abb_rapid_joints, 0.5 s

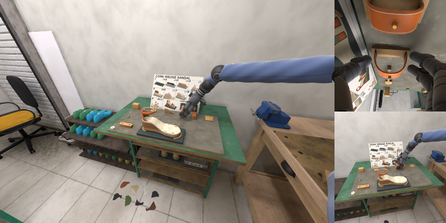R joints 123 52 -125 101 -43 25 -7, 852 -262 51, 24 49 -84, -90 43 0, 76, tips 0 -50 177, 15 49 178, -15 49 178. Torso joints 513. Base. Head -9 30. Camera 145 -21 474, 85 -14 -50, -16 -99 0
MoveAbsJ [123.1,52.1,-125.1,101.3,-43.5,24.9,-6.9], vmax, fine, tool0;
g_MoveTo 76.5;
Set_thumb [0.0,-50.2,177.0];
Set_index [15.2,48.8,178.1];
Set_middle [-15.2,48.8,178.2];
Set_torso [512.9];
Set_base [0.0,0.0,0.0];
Set_head [-9.4,29.7];

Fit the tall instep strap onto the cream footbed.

MoveAbsJ [123.1,52.1,-125.1,101.4,-43.5,24.9,-6.9], vmax, fine, tool0;
g_MoveTo 59.2;
Set_thumb [0.0,-40.9,177.0];
Set_index [15.2,39.5,178.1];
Set_middle [-15.2,39.4,178.2];
Set_base [-0.1,0.0,0.0];
Set_head [-9.3,29.8];
